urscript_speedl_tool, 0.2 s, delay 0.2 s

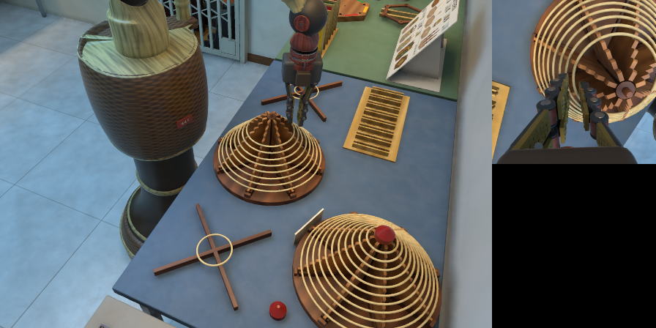R 132 650 781, 0 100 -1, -100 0 0, 14. Base. Camera 825, 0 73 68, 100 0 0

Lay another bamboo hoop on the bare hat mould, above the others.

speedl(in_tool([-0.158, -0.036, -0.032, 0.02, -0.04, 0.16]), a=5)
rq_move(127)
set_base([0.000, 0.000, 0.00])
